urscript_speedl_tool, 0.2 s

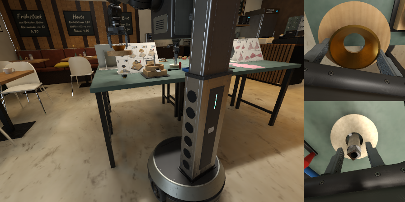R 256 184 1565, 0 100 0, 0 0 100, 50. L -237 17 1053, 0 100 0, 100 0 4, 102. Base. Camera 1049, -1 40 92, 100 4 0

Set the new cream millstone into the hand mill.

speedl(in_tool([0.000, 0.001, 0.070, 0.00, 0.00, 0.00]), a=5) # right
rq_move(140) # right
speedl(in_tool([0.000, 0.000, 0.000, 0.00, 0.00, 0.00]), a=5) # left
rq_move(40) # left
set_base([0.000, 0.000, 0.00])
